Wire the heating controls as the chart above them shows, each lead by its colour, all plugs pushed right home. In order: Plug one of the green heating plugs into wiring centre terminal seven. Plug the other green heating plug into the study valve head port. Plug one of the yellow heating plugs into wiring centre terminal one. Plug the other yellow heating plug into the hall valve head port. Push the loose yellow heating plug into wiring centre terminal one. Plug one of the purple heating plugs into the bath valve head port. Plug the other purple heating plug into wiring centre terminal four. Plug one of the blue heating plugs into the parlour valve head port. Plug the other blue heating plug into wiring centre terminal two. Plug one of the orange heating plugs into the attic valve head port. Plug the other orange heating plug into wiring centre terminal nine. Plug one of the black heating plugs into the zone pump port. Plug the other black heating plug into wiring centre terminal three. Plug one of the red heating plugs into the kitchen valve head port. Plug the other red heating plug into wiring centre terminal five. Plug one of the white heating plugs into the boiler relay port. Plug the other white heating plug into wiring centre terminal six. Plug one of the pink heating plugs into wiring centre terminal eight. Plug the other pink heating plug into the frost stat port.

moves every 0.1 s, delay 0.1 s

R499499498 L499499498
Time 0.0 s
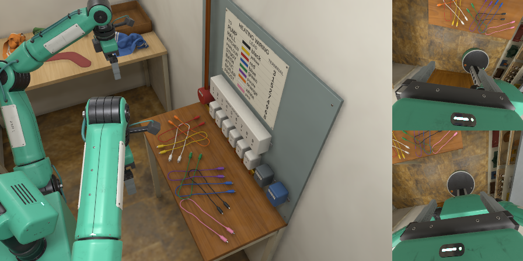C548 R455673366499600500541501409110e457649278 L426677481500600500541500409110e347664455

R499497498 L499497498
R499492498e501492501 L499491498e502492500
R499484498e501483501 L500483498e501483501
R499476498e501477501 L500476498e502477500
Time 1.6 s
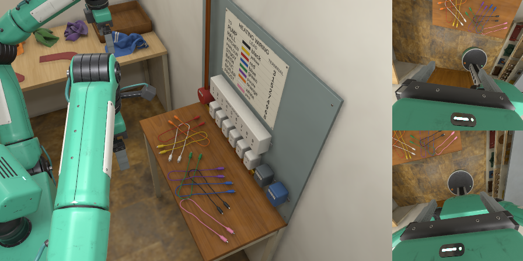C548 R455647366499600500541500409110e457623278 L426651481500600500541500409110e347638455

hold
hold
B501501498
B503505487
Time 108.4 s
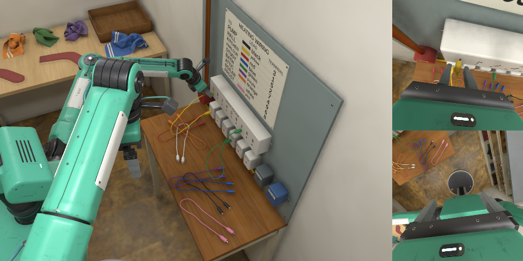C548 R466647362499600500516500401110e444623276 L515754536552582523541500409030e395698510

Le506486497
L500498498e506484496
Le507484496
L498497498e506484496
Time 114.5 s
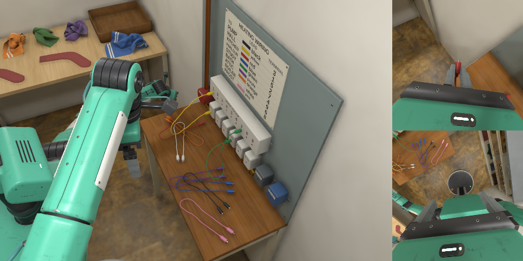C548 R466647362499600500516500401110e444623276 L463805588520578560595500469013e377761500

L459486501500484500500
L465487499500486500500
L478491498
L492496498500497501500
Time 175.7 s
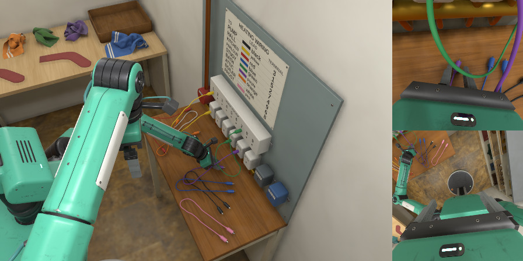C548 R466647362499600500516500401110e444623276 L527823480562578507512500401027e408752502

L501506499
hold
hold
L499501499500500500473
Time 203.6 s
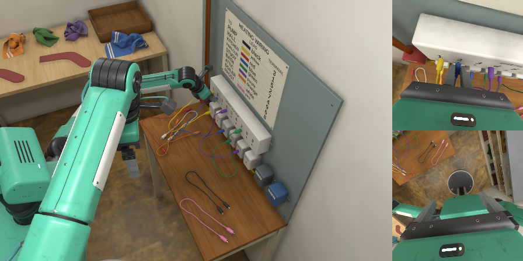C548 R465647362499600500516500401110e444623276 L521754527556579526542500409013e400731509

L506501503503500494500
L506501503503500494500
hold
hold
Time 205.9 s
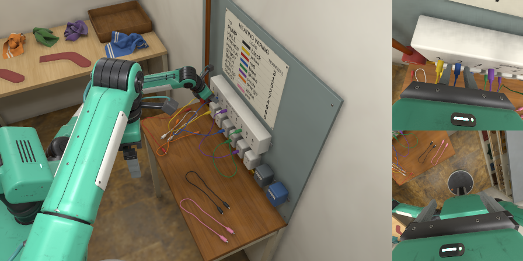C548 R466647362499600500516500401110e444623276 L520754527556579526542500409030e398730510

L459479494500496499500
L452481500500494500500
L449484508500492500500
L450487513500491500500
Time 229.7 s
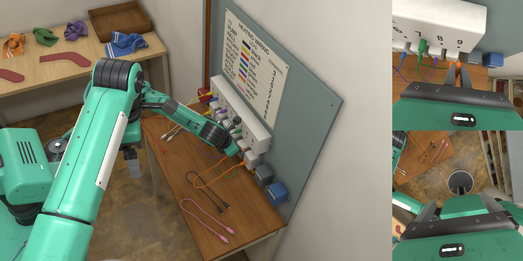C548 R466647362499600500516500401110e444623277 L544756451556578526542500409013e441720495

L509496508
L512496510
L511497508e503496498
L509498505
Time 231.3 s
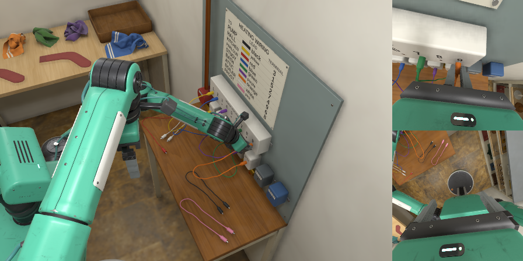C548 R466647361499600500516501401110e445622277 L553755457559576526541500409013e443720493

L497499498499500503500
L497499498499500503500
hold
hold
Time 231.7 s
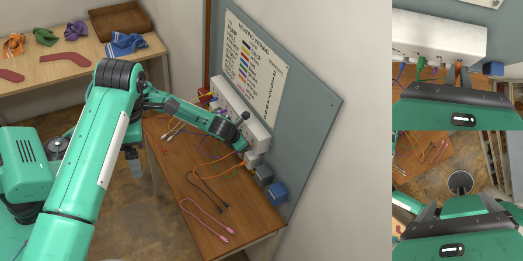C548 R467647362499600500516500401110e445622277 L553755457557578526541500409013e444719493

hold
hold
hold
L498499499
L499500499499500501517
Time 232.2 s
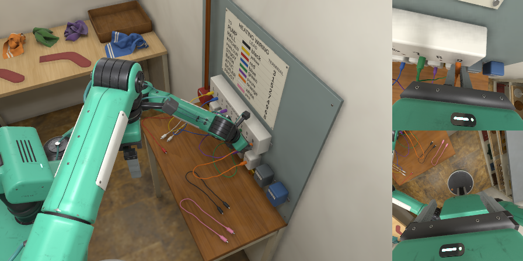C548 R466647362499600500516500401110e444622276 L553755457557578526541500409013e444720493

hold
L500499499500500500500
hold
hold
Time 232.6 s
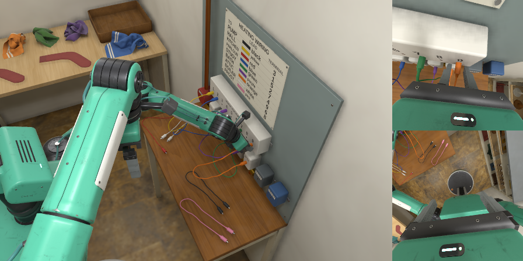C548 R466647362499600500516500401110e444622276 L553755457557578525541499409030e444720493

hold
hold
L486491491
L474485482500502500500
L468486471500506500500
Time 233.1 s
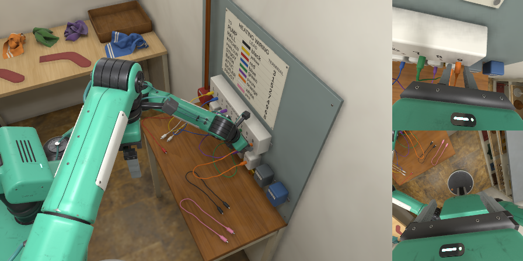C548 R466647362499600500516500401110e444622276 L551754456557578525541500409030e443719494

L469492462500509500500e494497504
Re502502502 L471498454500511500500e500497501
L473502451500513500500e502499499
L474506452500515501500
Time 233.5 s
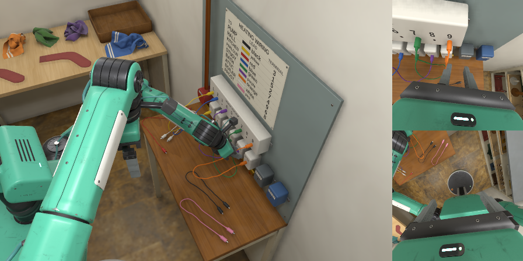C548 R466647362499600500516500401110e444623277 L537751439560578517528499404030e440718496

L473509454500515501500
L472520461500515501500
L472531469500516500500
L474541480500515500500
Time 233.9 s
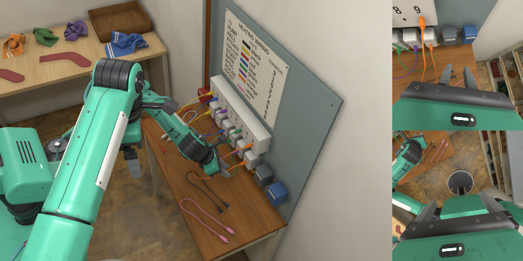C548 R466647362499600500516500401110e444623277 L526758422562579504507500400030e440722496

L476546489500514500500e481519509
L477548494500513500500e479518509
L478549496499512500500e479517508
L479550496499512500500e481517506
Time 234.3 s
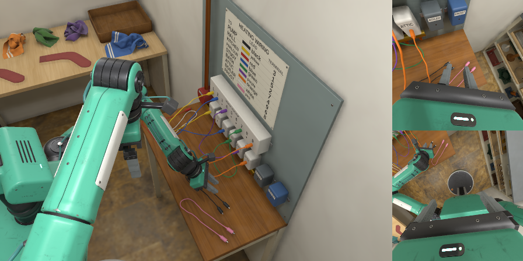C548 R466647362499600500516500401110e444622277 L518774418562578494489500401030e433728499

L482550498500512500500
L490549502500512500500
L500546507500511500500
L510541512500510500500
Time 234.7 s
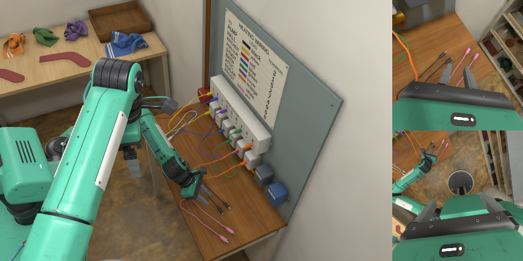C548 R466647362499600500516500401110e444623277 L511798418559578481470500405030e425737501

L516537514500508500500
L518532514500507500500e508502496
L516526512500506500500e510499496
L510514508e506500497
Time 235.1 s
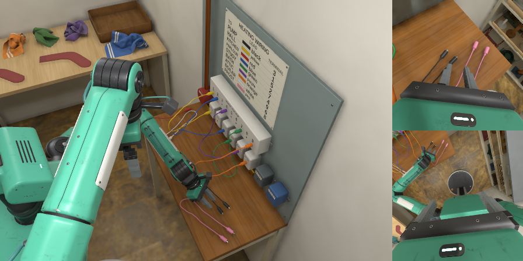C548 R466647362499600500516500401110e444623277 L518813424557578474459500409030e427738500

Le502503498
hold
L499498499
hold
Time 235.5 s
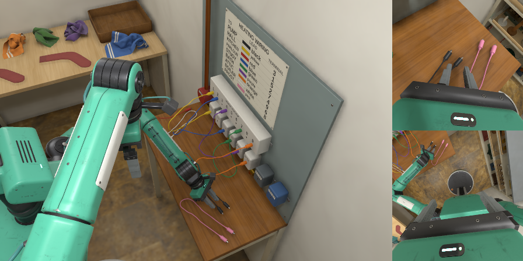C548 R466647362499600500516500401110e444623277 L519816425556578473458500409030e427739500

L500499499
hold
hold
hold
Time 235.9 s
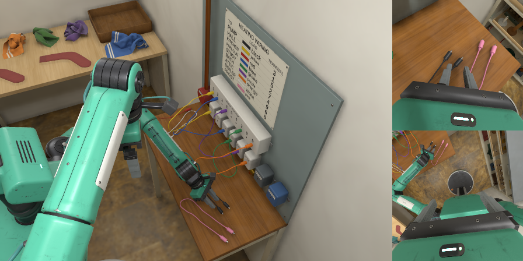C548 R466647362499600500516500401110e444623277 L520816425556578473458500409030e427739500

hold
L504505496501507500508
L509511494501512500500
L512514493500512500500
L510515494500510500500
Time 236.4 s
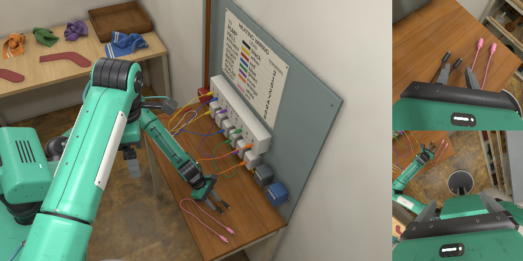C548 R466647362499600500516500401110e444623277 L522819424553578468448500414038e431738498

L506515495500507500500
L503513497
L500508497
hold
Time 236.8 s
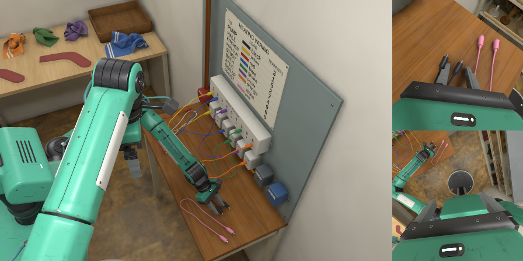C548 R466647362499600500516500401110e444623277 L525825423550578464442500419038e435739496

hold
hold
L499502499501500500462
hold
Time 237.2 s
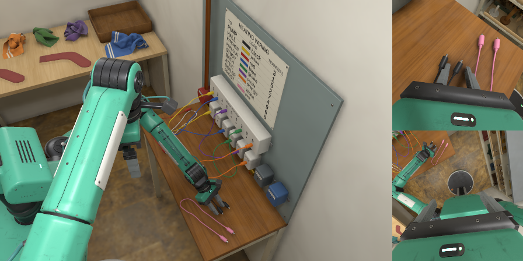C548 R466647362499600500516500401110e444623277 L525825423551578464442500419038e435739496

L501502500
hold
hold
hold
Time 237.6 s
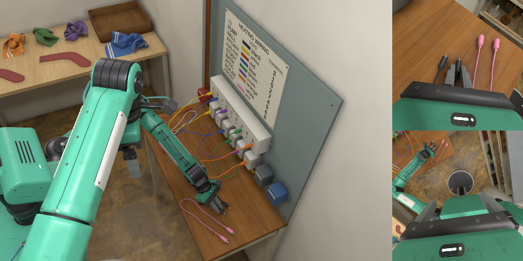C548 R466647362499600500516500401110e444623277 L525825422551578464441500419014e435739496

hold
L496486501500497500500
L490471503500495500500
L479460503500493500500e479484515
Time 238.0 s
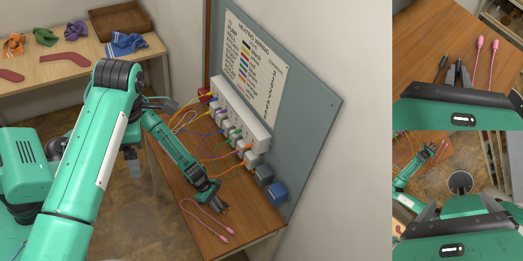C548 R466647362499600500516500401110e444623277 L524822423551578465444500417014e434739496

L469459502500491500500
L462460502500489500500
L460463502500488501500
L460465502502488504500
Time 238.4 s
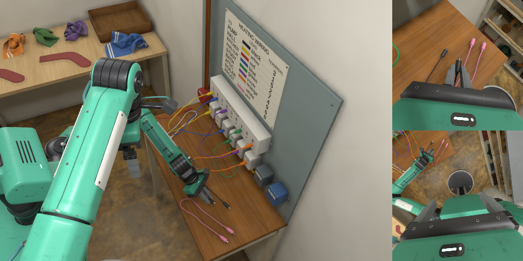C548 R466647362499600500516500401110e444623277 L509804425556579474457500410014e419733504

L462466503503488507500
L464464507503488509500
L465462512503487510500
L469460517503486509500
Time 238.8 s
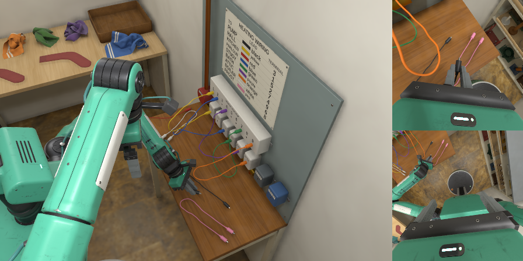C548 R466647362499600500516500401110e444623277 L494789428550585486474500403014e411726508

L473458522502486508500
L477458525501486509500e479479506
L480460527501487510500e482480504
L481459527501487509500
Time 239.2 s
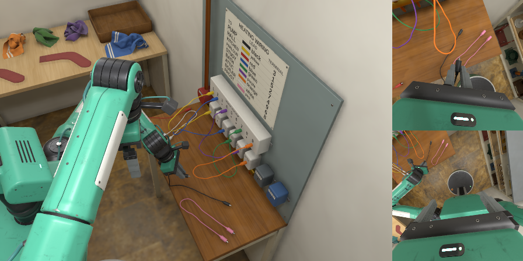C548 R466647362499600500516500401110e444622277 L484772438541591497494500400014e402718510

L481458528500486507500
L481456529500485504500
L481458529500486502500
L480459530500486501500
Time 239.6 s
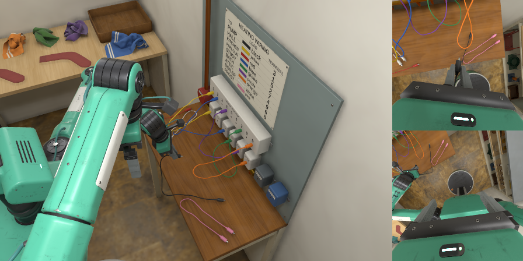C548 R466647362499600500516500401110e444623277 L476755451535593505514500401013e390714511

L480462532500485500500
L480466533501485499500
L481469534501486498500
L482473533502487495500
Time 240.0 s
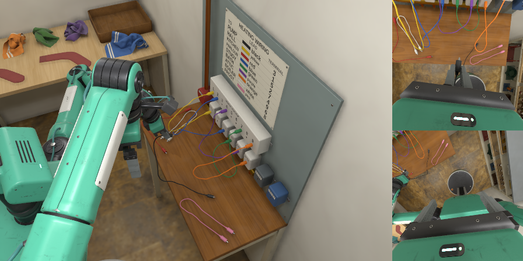C548 R466647362499600500516500401110e444623277 L468741465535593513534500406013e377713511

L483477532504487492500
L482478533505487491500
L482478535504487493500
L481481539503487495500e470507491
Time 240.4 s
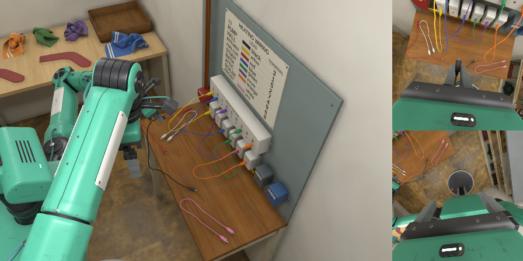C548 R466647362499600500516500401110e444623277 L462733477541588523549500413013e366714509

L482487543503488496500e469509491
L483499547504491495500e463512487
L486510547505495494500
L488519545506498493500
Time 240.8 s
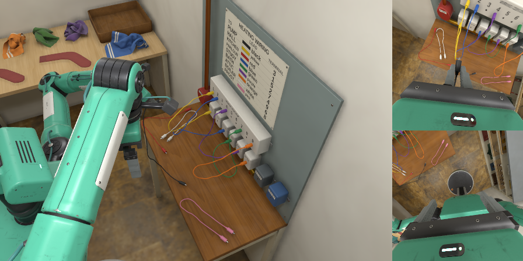C548 R466647362499600500516500401110e445623277 L455731499544583534562499421013e347719503

L491524541506500493500
L492528542e471506484
L493530543502502498500e478504487
L493532545e484503490
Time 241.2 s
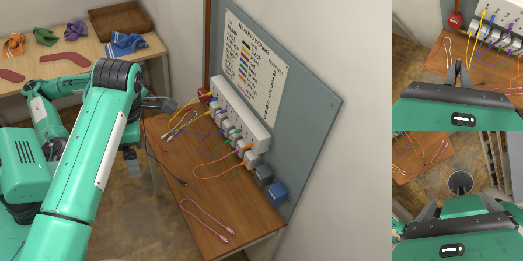C548 R466647362499600500516501401110e445623277 L452741515549579538562500421013e336720498

L494533544500502500500e491500494
L497535541500503500500e497500498
L503538538501504500500e504498503
L511540534501504500500e514497509
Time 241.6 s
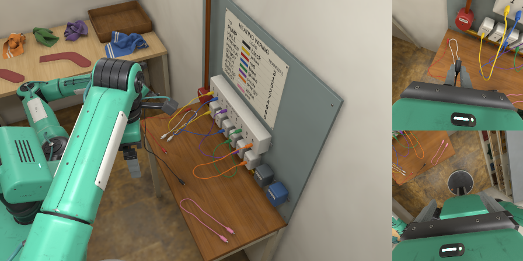C548 R466647362499600500516500401110e445622276 L450757535551578536558500419013e332721495

L518543529500505500500e521497513
L523543524500506500500e526497515
L525542521501507500500e531498516
L529539519501507500500
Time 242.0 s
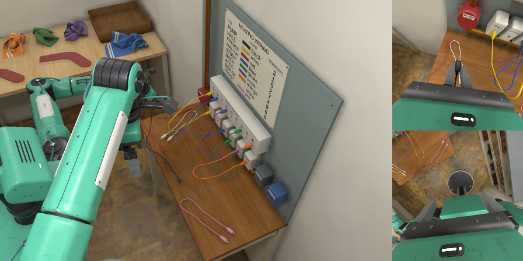C548 R466647362499600500516500401110e445623277 L458774546553579533553500415013e339720499

L533533520500506500500
L537525518500505500500
L541517517500504499500
L543510515501503500500
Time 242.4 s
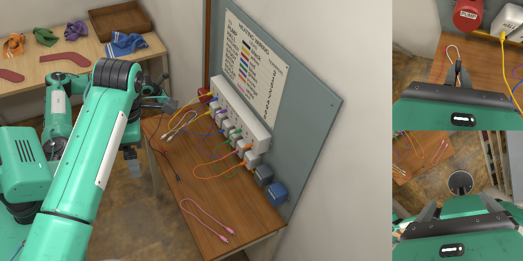C548 R466647362499600500516500401110e445623276 L474788556555578528545500411013e360717508

L543505515501503500500
L540502513500503500500
L534501510
L521499505
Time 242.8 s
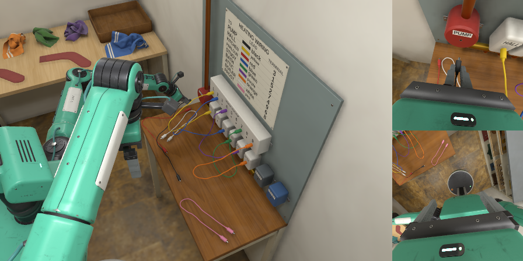C548 R466647362499600500516500401110e444623276 L489790562556579526542500409013e375716511

hold
hold
hold
hold
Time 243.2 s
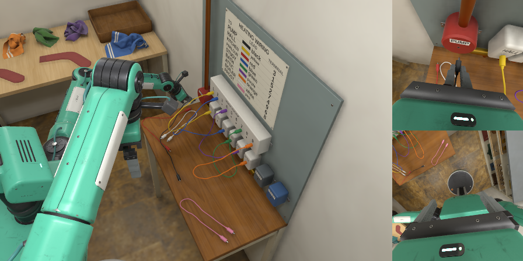C548 R466647362499600500516500401110e444623276 L492790563556578526542500409013e381716511

hold
hold
hold
L505498504500501501500
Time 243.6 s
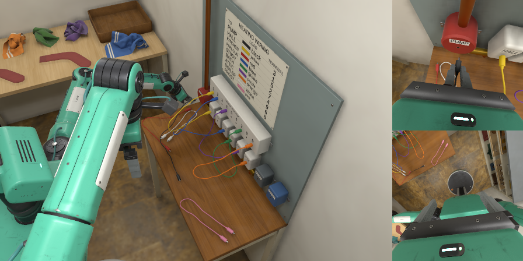C548 R466647362499600500516500401110e444623276 L492790563556578526542500409013e381716511

L511498509499501502500
L513498509499500502500
L512498507
L510498505
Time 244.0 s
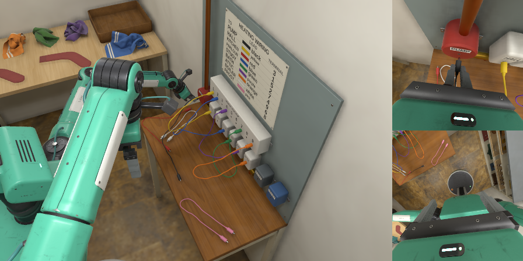C548 R466647362499600500516500401110e444623276 L497790567554580525542500409013e389716511

L508498503500500500500
L509498503
L511498504
L510500504502500497500
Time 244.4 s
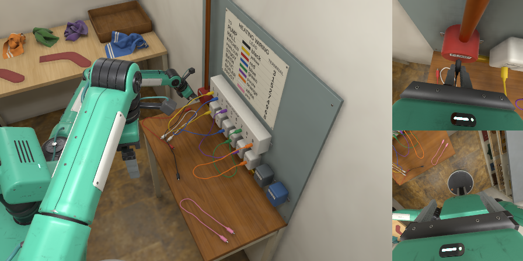C548 R465647361500600500516501401110e444623276 L499790568553581524541500409013e394716511

L508501503503500494500
hold
hold
L506500502
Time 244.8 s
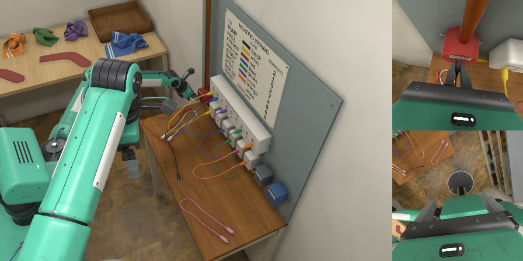C548 R465647361499600500516501401110e445623277 L500790568556579525541500409013e393717511

hold
L506500501
L504500501501500499500
L502499500500500501500
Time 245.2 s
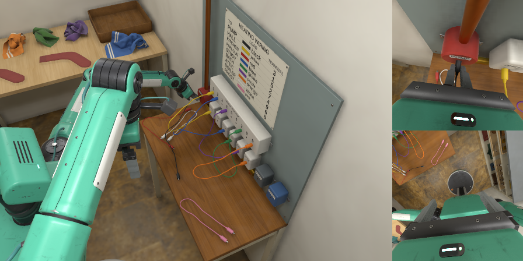C548 R466647361499600500516501401110e445623277 L500790568556579525541500409013e393717511

L500499499499500502500
L498499499499500503500
L498499498
hold
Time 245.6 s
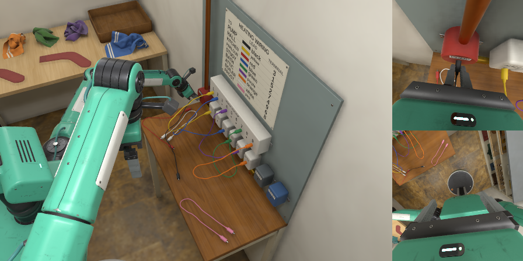C548 R466647362499600500516500401110e445623276 L500790568554581524541500409013e393717511

hold
L499499499e505498500
L500499499500501500517e506498500
Le505498501
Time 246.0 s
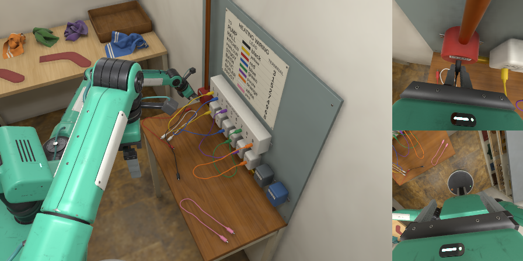C548 R466647362499600500516500401110e444622276 L500790568554581524540500409022e393716511

L500499499
hold
hold
hold
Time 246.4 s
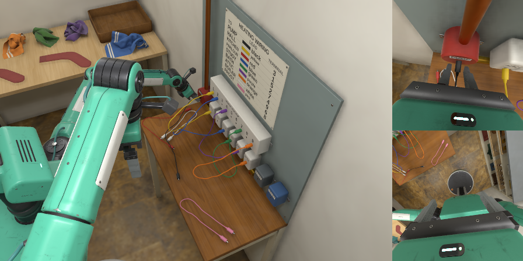C548 R466647362499600500516500401110e444623276 L500790568554581524540500408030e394716511

hold
L486491493
L473484487500502500500
L461481482500506499500
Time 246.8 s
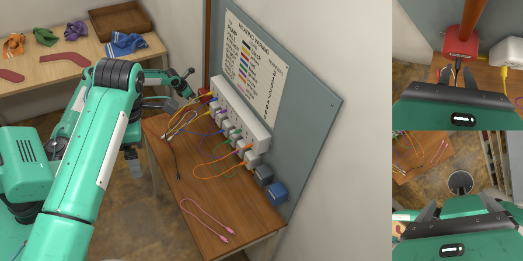C548 R467647362499600500516500401110e444623276 L495788566554581523540500408030e386715511

L456483478500510499500
L453485476501514499500
L454488475500517499500
L455489474500518498500e451510487
